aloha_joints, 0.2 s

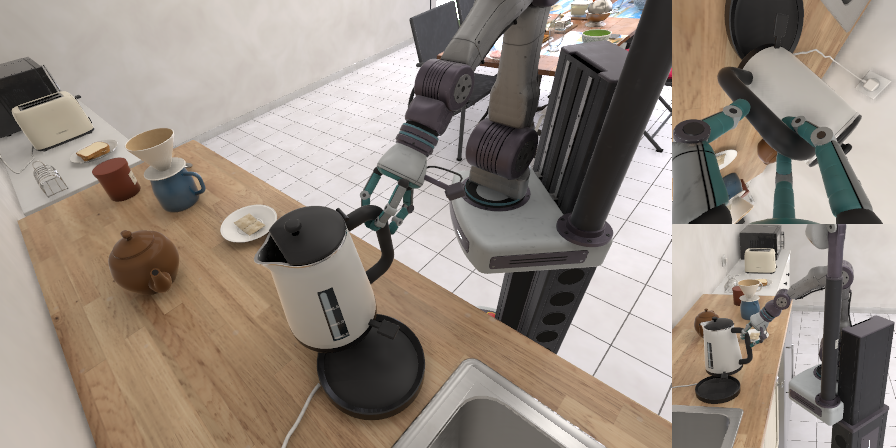R joints -42 -9 133 12 4, 322 233 217, 51 45 -73, 59 43 68, 22, tips 0 -43 121, 3 2 121, -5 3 122. Torso joints 645. Camera 314 677 597, 12 -76 -64, -99 -4 -14
[-0.725, -0.156, 2.328, 0.213, 0.074, 0.18, 0.000, -0.043, 0.121, 0.003, 0.002, 0.121, -0.005, 0.003, 0.122, 0.645]

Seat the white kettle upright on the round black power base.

[-0.837, -0.174, 2.362, 0.159, 0.065, 0.29, 0.000, -0.011, 0.113, -0.028, -0.014, 0.084, 0.026, -0.012, 0.090, 0.646]
